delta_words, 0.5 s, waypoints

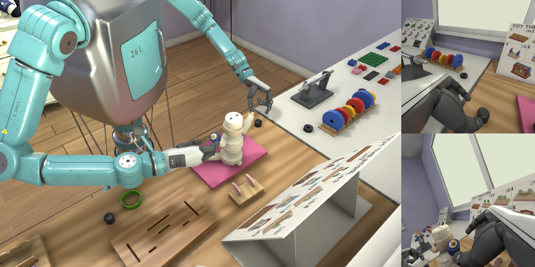R 6 548 545, 52 35 78, 85 -29 -44, 27, tips 15 17 124, 15 76 125, 6 43 74. L 215 674 847, -10 68 -73, -99 0 13, 25, tips 15 -19 125, 15 -74 125, 6 -43 74. Base. Camera 1460, -1 68 73, 100 2 0

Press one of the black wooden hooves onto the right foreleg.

R right 0 close 1t500500500i500500500m500500500 L left 6 down 30 near 29 tipaway 0 close 1t500499500i500500500m500500500
